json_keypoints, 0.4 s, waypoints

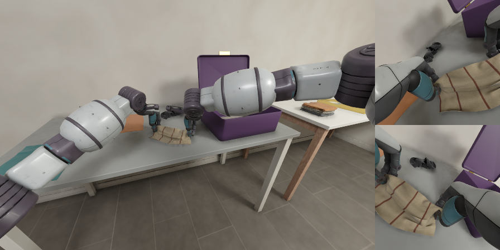R 870 -208 833, 7 4 -100, 89 -44 4, 0, tips 22 55 150, 30 71 154, 6 68 152. L 971 -37 833, 4 -5 -100, -91 41 -6, 0, tips 22 -55 150, 30 -73 154, 6 -68 152. Base. Head -16 28. Camera 279 -25 1210, 85 -24 -47, -28 -96 0
{"right": {"points": [861.4, -212.6, 952.4, 860.6, -203.7, 832.3, 878.5, -212.5, 833.2], "thumb": [21.7, 54.6, 150.1], "index": [30.2, 71.4, 154.0], "middle": [5.8, 67.7, 152.4]}, "left": {"points": [966.6, -30.5, 953.0, 962.0, -32.7, 832.6, 980.2, -41.0, 833.8], "thumb": [21.7, -55.0, 150.2], "index": [29.6, -73.0, 154.2], "middle": [5.5, -68.4, 151.7]}, "base": [0.0, 0.0, 0.000], "head": [-0.281, 0.485]}

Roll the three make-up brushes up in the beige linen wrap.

{"right": {"points": [861.2, -213.4, 966.4, 860.2, -204.4, 846.3, 878.5, -213.5, 847.2], "thumb": [23.8, 70.7, 143.1], "index": [29.4, 56.7, 148.4], "middle": [6.1, 63.9, 150.6]}, "left": {"points": [966.8, -30.6, 966.8, 962.2, -32.8, 846.5, 980.4, -41.1, 847.7], "thumb": [24.6, -70.6, 143.9], "index": [29.6, -56.7, 148.0], "middle": [5.7, -66.1, 150.5]}, "base": [0.1, 0.1, 0.000]}
